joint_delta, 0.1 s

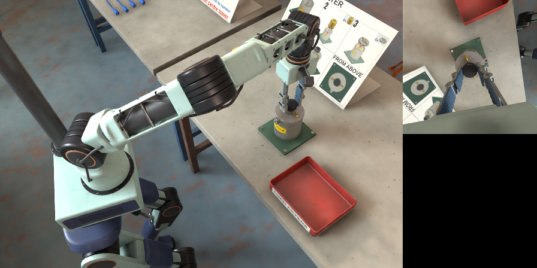R joints 26 56 60 78 -49 74 -64, 611 71 155, 0 -1 -100, -98 -19 0, 38. Torso joints 351. Base. Camera 227 -572 995, 8 59 -80, 96 -27 -10

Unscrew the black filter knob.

R515528550493463528240462
